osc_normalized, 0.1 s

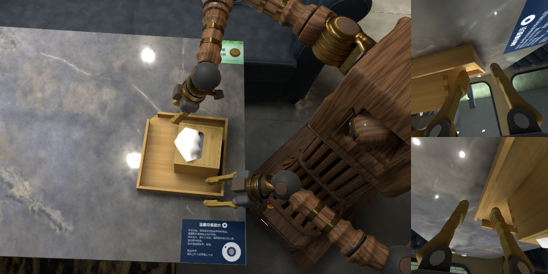R 414 -443 48, 23 -25 -94, 74 68 0, 44. L 510 -198 50, 55 -60 -58, 74 67 0, 44. Camera 743 -56 1024, -31 -25 -92, -73 68 6

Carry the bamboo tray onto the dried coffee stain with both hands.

[-0.056, -0.018, 0.125, 0.000, 0.000, 0.000, 0.12, 0.022, 0.057, 0.133, 0.000, 0.000, 0.000, 0.12]
